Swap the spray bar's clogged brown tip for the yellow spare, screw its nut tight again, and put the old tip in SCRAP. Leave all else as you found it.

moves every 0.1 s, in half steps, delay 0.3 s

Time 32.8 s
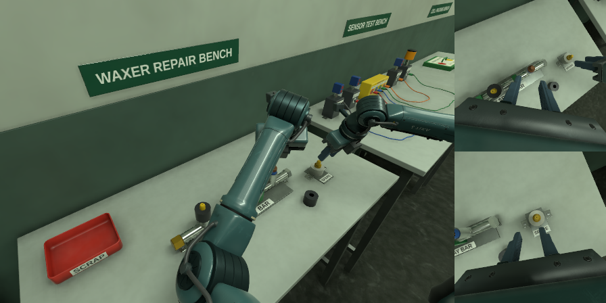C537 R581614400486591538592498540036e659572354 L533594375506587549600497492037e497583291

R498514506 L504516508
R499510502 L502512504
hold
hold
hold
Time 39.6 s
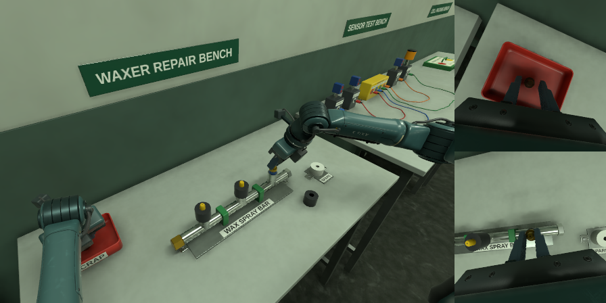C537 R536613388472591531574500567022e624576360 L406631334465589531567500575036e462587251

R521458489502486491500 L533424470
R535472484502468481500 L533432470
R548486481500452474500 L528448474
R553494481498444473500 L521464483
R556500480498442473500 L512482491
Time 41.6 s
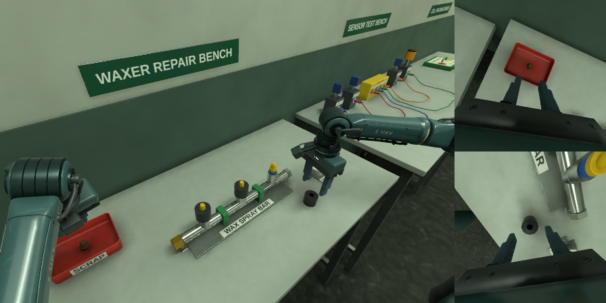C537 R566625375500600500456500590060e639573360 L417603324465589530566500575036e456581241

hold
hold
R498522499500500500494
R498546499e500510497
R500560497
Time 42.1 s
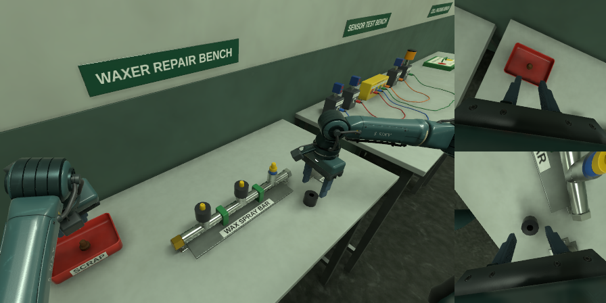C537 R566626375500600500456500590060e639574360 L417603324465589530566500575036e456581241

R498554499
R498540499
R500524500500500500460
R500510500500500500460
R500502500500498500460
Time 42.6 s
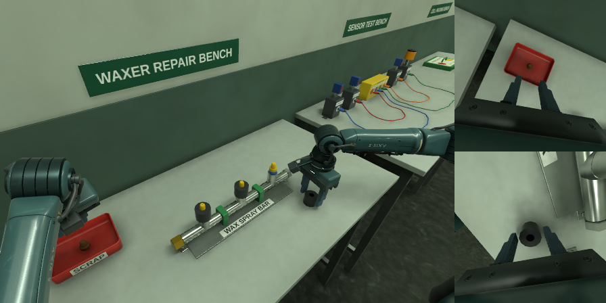C537 R566638374500600500456500590054e639577359 L417603324465589530566500575036e456581241

R500500500500498500490
R500498500500498500490
R500480500502496501490
R500456500502490501500
R500432500500470500500
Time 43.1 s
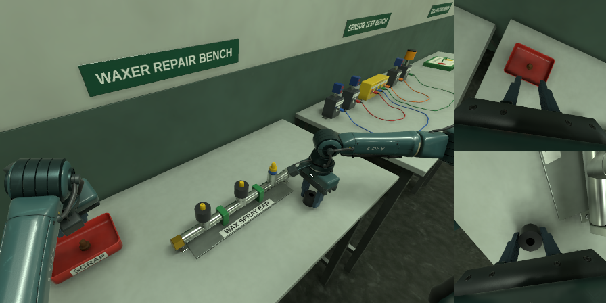C537 R566639374500600500455500589041e638578359 L417603324465589530566500575036e456581241

R499418502500448500500
R500410503500438500500
R499412502500436500500
R492420504500436500500
R482430506500434500500
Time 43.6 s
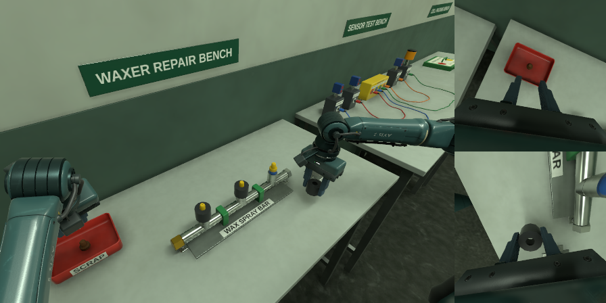C537 R566624375500600500433499574041e639573360 L417603324465589530566500575036e456581241

R474446510500434500500
R469462514500436500500
R465474516500436500500
R461482515500436500500
R456490517500436500500
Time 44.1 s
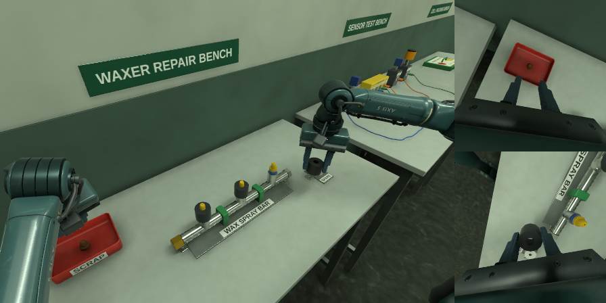C537 R561605376500600500402500519041e633563363 L417603324465589530566500575036e456581241

R452496519500434500500
R448498521502434501500
R446500521500436503500
R446500521500436503500
R447502522502436501500
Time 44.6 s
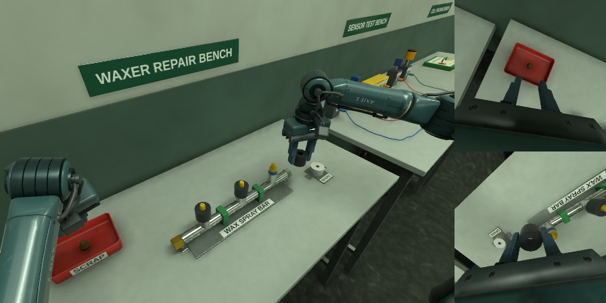C537 R549603381500600500408500462041e621560363 L417603324465589530566500575036e456581241

R455504518502444501500
R467508513500458500500
R481514508500476500500
R492518504
R499516502
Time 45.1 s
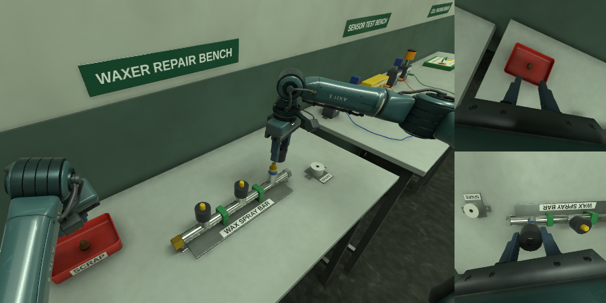C537 R537603386500600500438500422041e607559361 L417603324465589530566500575036e456581241

R500510500
hold
hold
hold
hold
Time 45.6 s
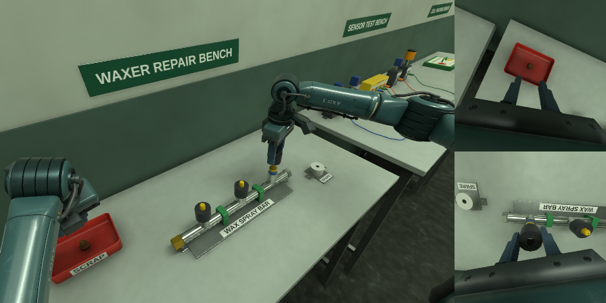C537 R536607387500600500441500419041e606560360 L417603324465589530566500575036e456581241

hold
R501518498
R501536498
R501546498
R501542498
R500532500
R500524500
R500518500
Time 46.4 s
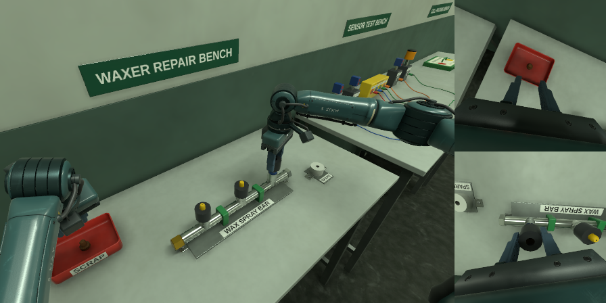C537 R537615386500600500441500419041e606564360 L417603324465589530566500575036e456581241

R498516499500506500500
R500514500500544500500
R500514500498586499500
R501514498497610500500
R500506497498616499500 L500500500
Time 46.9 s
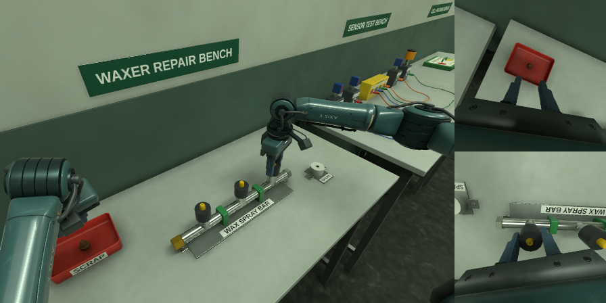C537 R536618386500600501432501427041e606565360 L417602324465589530566500575036e457581241

R498506499498616499500
R498506499498616499500
R500506500498614499500
R501506498498614499500
R501506498498616499500
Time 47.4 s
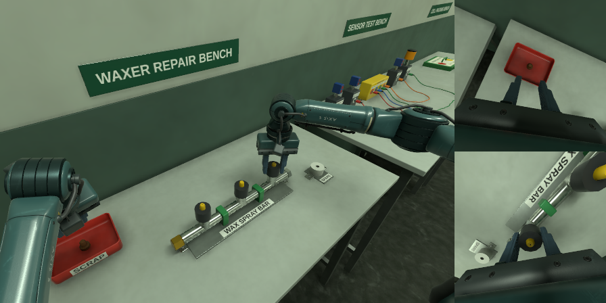C537 R536619386500600500402500518041e606567360 L417603324465589530566500575036e456581241

R501504498498616499500
R501504498498616499500
R501504498498616499500
R501504498497614498500
R501504498497614498500
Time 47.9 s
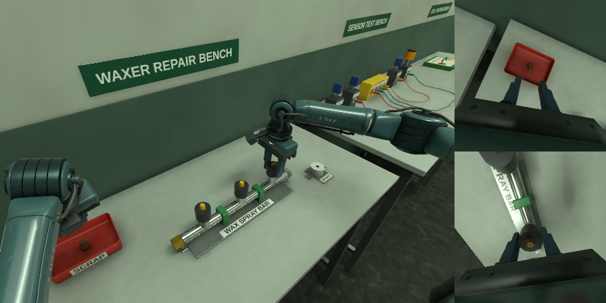C537 R536619387499600501464499593041e606569360 L417603324465589530566500575036e456581241

R501504498497616498500e494516495
R501504498497616498500
R501504498497614500500
R501502498497614500500
R501500498497616500500
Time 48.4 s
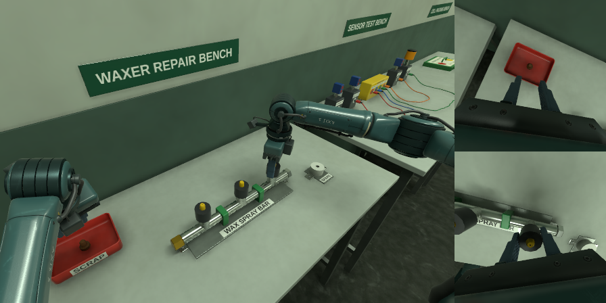C537 R536619387500600501552499585041e606570359 L417603324465589530566500575036e456581241

R501498498497616500500
R500498497497614500500
R500496497498614499500
R500494497500614500500
R500494497500614500500
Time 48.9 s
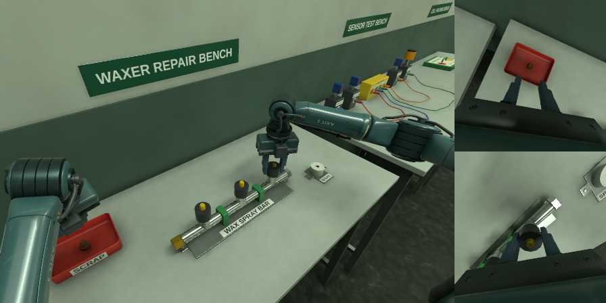C537 R536619387500600500599500490041e605573358 L417603324465589530566500575036e456581241

R500492497498614499500
R500490497500614500500
R500490497498614499500e492512494
R498488499498608499500e491512493
R498488499498570499500
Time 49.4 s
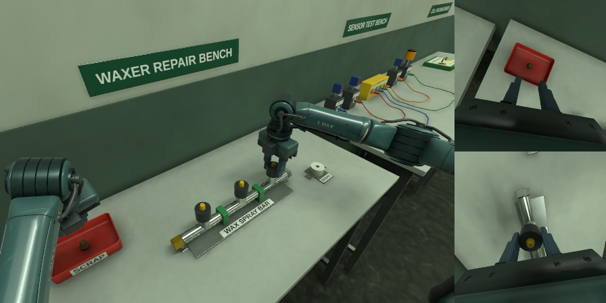C537 R537619387500600501543501410041e605576357 L417603324465589530566500575036e456581241

R498488499500528500500
hold
hold
R501498498
hold
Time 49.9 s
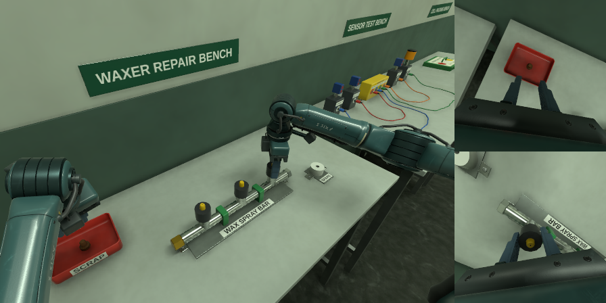C537 R537619387500600500493500400041e604578356 L417603324465589530566500575036e456581241

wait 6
R500498500500500500510
R500494500500500500508
R500492500500492500500
R500496500500456500500
R500500500500416500500
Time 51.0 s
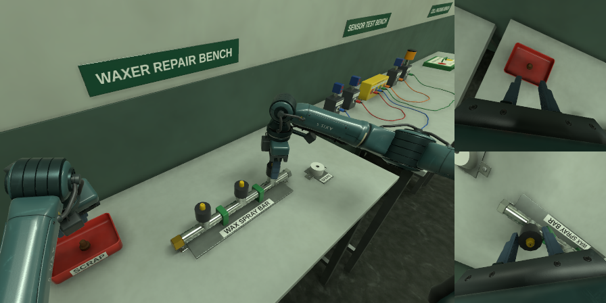C537 R537619387500600501493501400051e604578357 L417603324465589530566500575036e456581241

R500504500500396500500
R500504500500392500500
R500506500500390500500
R500504500499390502500
R500502500499390502500
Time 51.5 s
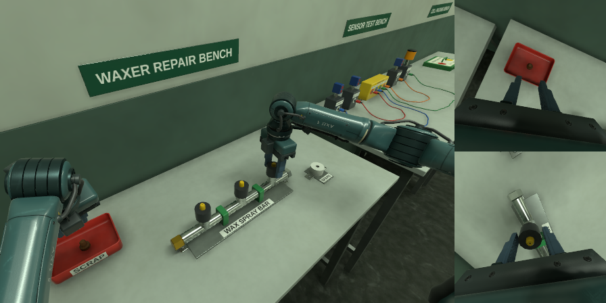C537 R536618386500600500550500413049e605576357 L417603324465589530566500575036e456581241

R500500500500390500500
R500500500502390501500
R498500499500390503500
R500500500499390502500
R500500500500390500500
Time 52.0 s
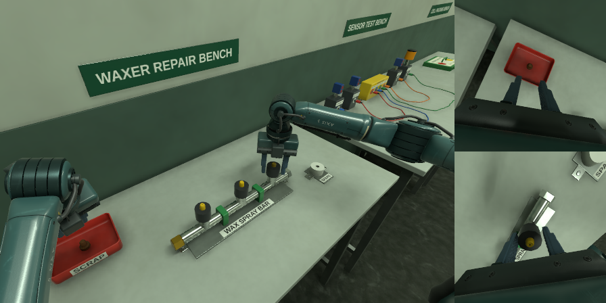C537 R536619387500600500600500503049e605573358 L417603324465589530566500575036e456581241

R500500500502390501500
R500500500500390503500
R500500500499390502500
R500500500500390500500
R498500499500390500500
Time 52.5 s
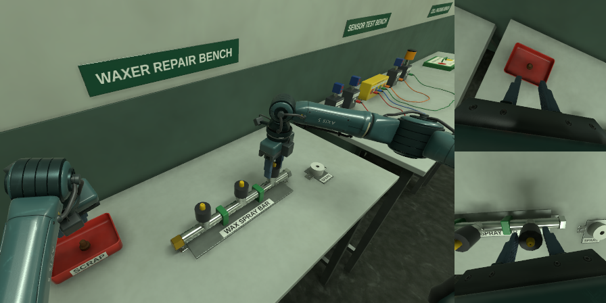C537 R536619386500600500553500585049e606570359 L417603324465589530566500575036e456581241

R500500500500390503500
R500500500500390503500
R500500500500390500500
R500500500500390500500
R500500500500390500500
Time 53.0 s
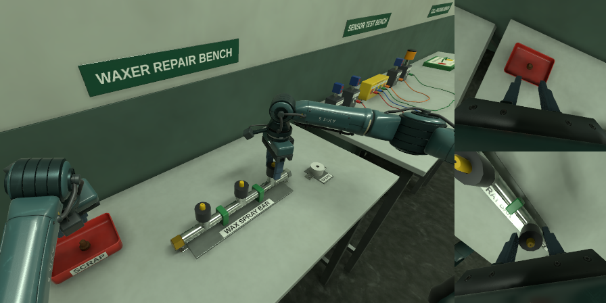C537 R536619387500600500467500595049e606569360 L417603324465589530566500575036e456581241

R500500500499390502500
R500500500499398502460
R500500500502434501460
R500500500502474501460
R500500500500498500460
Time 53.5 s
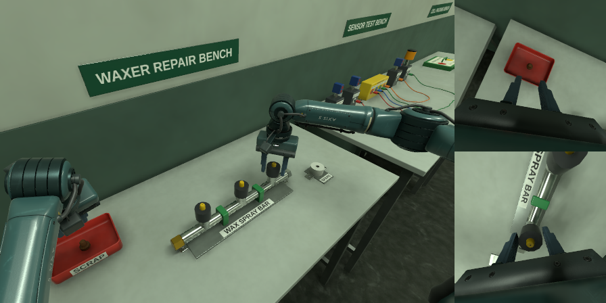C537 R536619386500600500403500526049e606567360 L417603324465589530566500575036e456581241

R500500500498510499490
R500500500500544500490
R500500500500582500490e498512499
R500500500498606499500
R500500500498610499500
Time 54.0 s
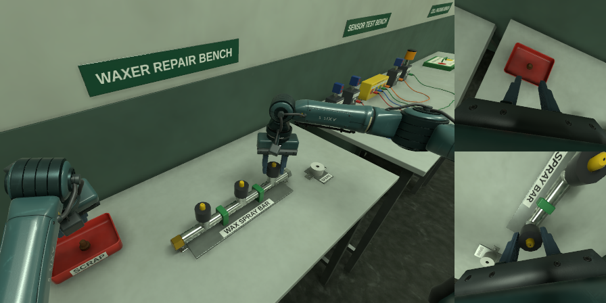C537 R536619387500600500401500511041e606566360 L417603324465589530566500575036e456581241

R500500500498612499500
R501500498498612499500
R501500498498612499500
R501500498498610499500
R501500498497612498500
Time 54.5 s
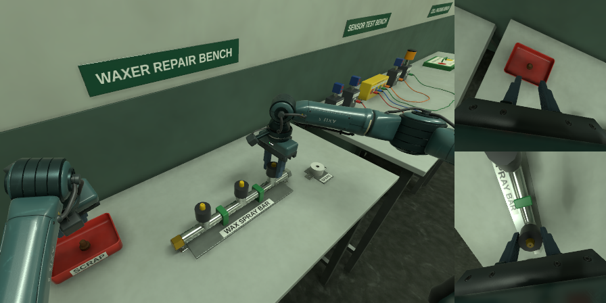C537 R536619387499600501460499591041e606569360 L417603324465589530566500575036e456581241

R501500498497612498500
R501500498497612498500
R501498498498612499500
R501498498498612499500
R501498498497612500500
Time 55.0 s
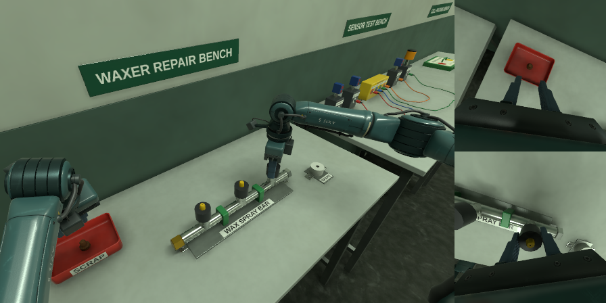C537 R536619387500600501546499589041e606570359 L417603324465589530566500575036e456581241

R501498498497612500500e498514496
R500498497498612499500
R500498497498610499500
R500498497500610500500
R500498497500612500500
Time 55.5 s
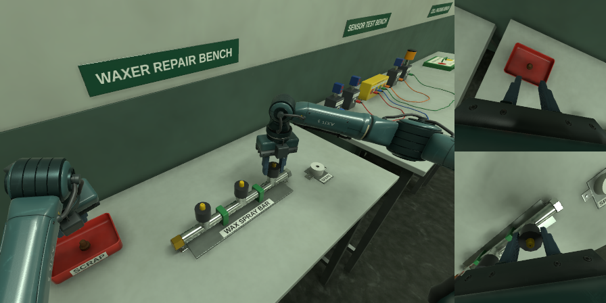C537 R536620387500600501600500509041e606572359 L417603324465589530566500575036e456581241

R500498497498612499500
R498498499498610499500
R498498499498610499500
R498498499498612499500
R498498499498606499500
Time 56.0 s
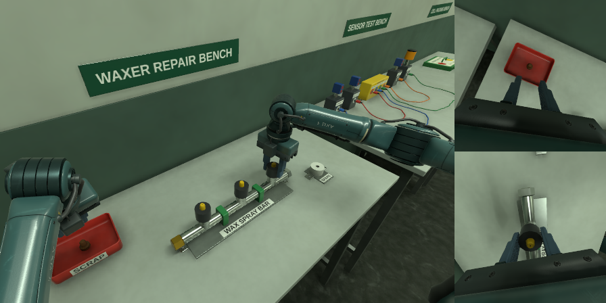C537 R537620387500600501562500422041e605575358 L417603324465589530566500575036e456581241

R498498499498568499500
hold
hold
hold
R498498499497500500510
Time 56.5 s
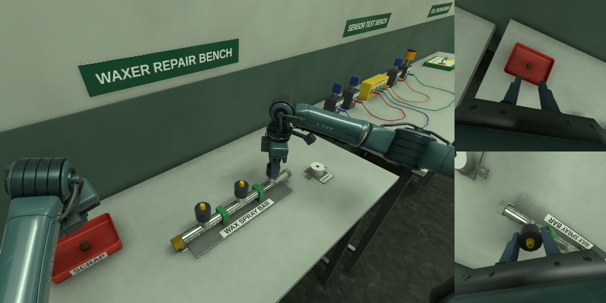C537 R537620387500600501487501401041e604578357 L417603324465589530566500575036e456581241

R498498499499492502508
R500498500500454500500e497500500
R502500501500414500500
R500502500500394500500
R502502501500390500500
R500500500500390500500
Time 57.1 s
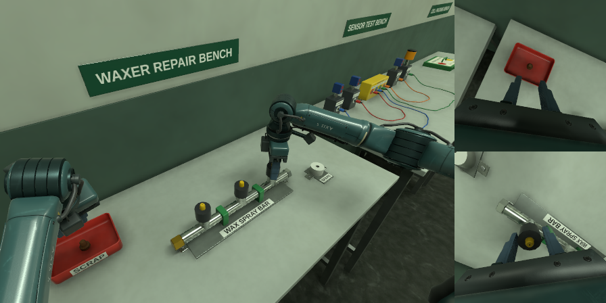C537 R536619386500600501500501400049e604578357 L417603324465589530566500575036e456581241

R500500500500388500500
R500500500499388502500
R500500500499388502500
R500500500502388501500
R500500500502388501500
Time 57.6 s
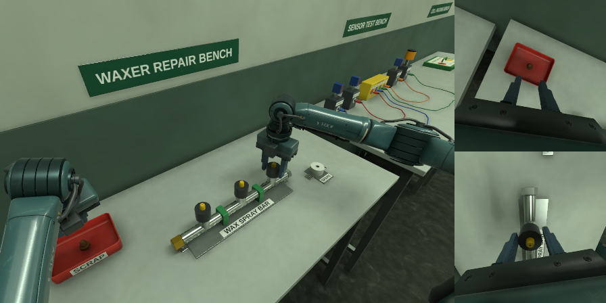C537 R536620387500600500588500452049e605574358 L417603324465589530566500575036e456581241

R500500500500390500500
R500500500499390502500
R500500500499390502500
R500500500500388503500
R500500500502388501500
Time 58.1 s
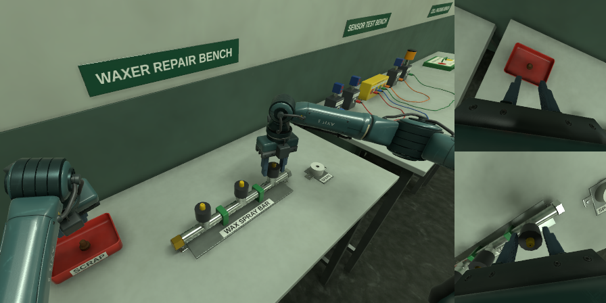C537 R536620387500600500592499539049e605572359 L417603324465589530566500575036e456581241

R500500500502388501500
R500500500500388500500
R500500500499388502500
R500500500499388502500
R500500500500390500500
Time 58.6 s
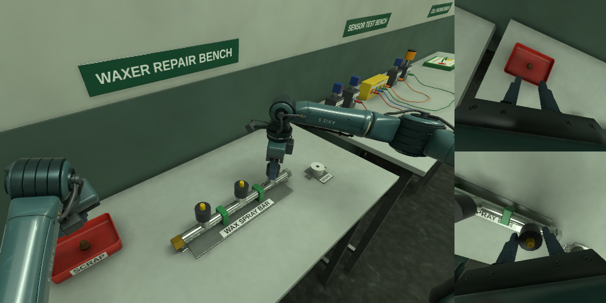C537 R536620387500600500508500600049e606569359 L417603324465589530566500575036e456581241

R500500500500390500500
R498500499499388502500
R500500500500388503500
R500500500500396503460
R500500500500434500460
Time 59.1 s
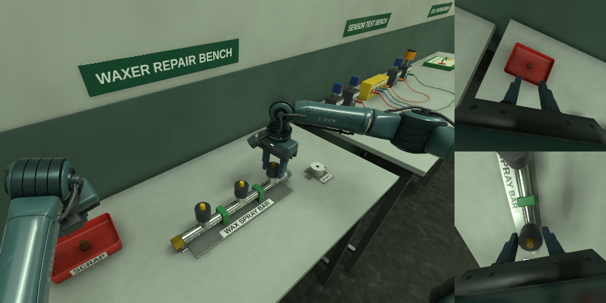C537 R536620387500600500421500561049e606567360 L417603324465589530566500575036e456581241

R500500500500476500460
R500500500500498500460
R500500500500508500490
R500500500500544500490
R500500500500582497490e498512496
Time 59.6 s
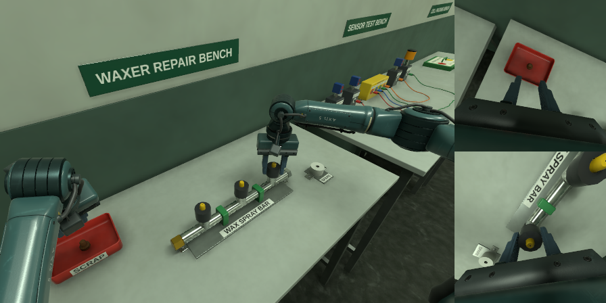C537 R536620387500600500400500506041e606566360 L417603324465589530566500575036e456581241

R500500500500606497500
R500500500500610497500
R501500498500612497500
R501500498498612499500
R501500498498610499500
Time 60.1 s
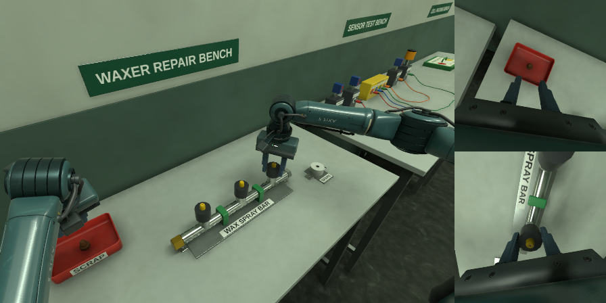C537 R536620387499600500415499553041e606568360 L417603324465589530566500575036e456581241

R501500498498610499500
R501500498497612498500
R501500498497612498500
R501500498498612499500
R501500498497612500500
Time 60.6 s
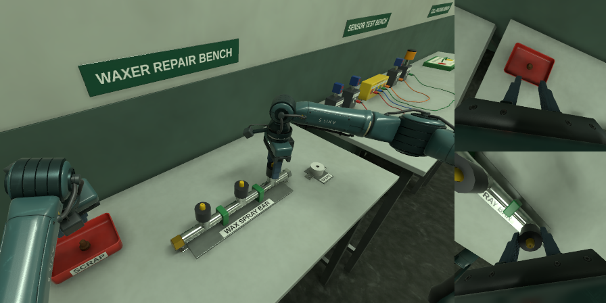C537 R536620387499600501507499600041e606570359 L417603324465589530566500575036e456581241

R501500498497612500500
R501500498498612499500
R501500498498612499500
R501500498500612500500
R501500498500610500500
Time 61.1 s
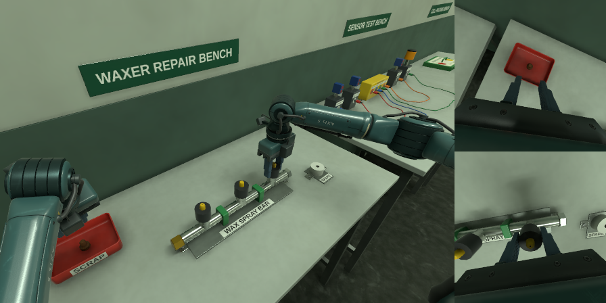C537 R536620387500600501583499556041e606571359 L417603324465589530566500575036e456581241

R501500498500610500500e498516496
R500500497498612499500
R498498499498612499500
R498498499498612499500
R500498500498612499500
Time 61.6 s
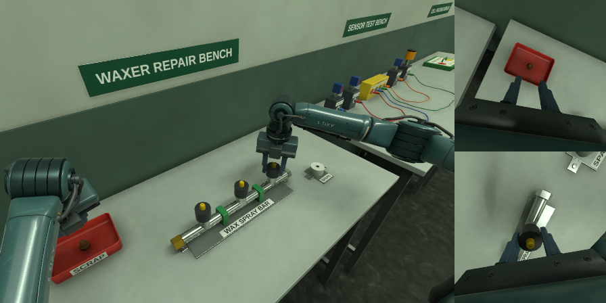C537 R536620387500600500592500461041e605574358 L417603324465589530566500575036e456581241

R500498500498612499500
R500498500498604499500
R500498500498568499500
hold
hold
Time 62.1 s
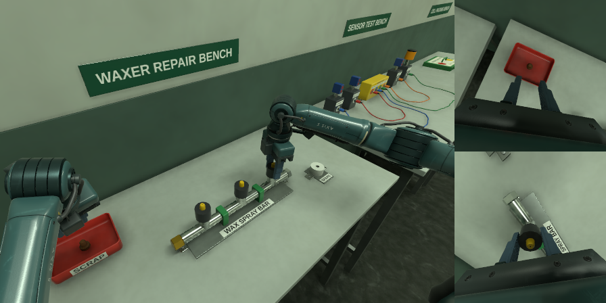C537 R537620387500600501517501402041e605577357 L417603324465589530566500575036e456581241

hold
R498498499498500499510
R498498499498492499508
R500500500497454500500
R502502501499416502500
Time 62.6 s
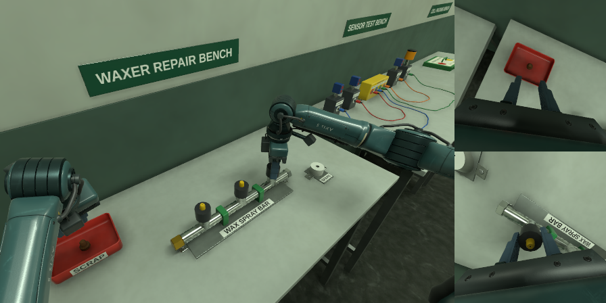C537 R537620387500600501487501401041e604578357 L417603324465589530566500575036e456581241

R502500501500394500500
R501500498500388500500
R498500499502388501500
R500500500500388503500
R500500500499388502500
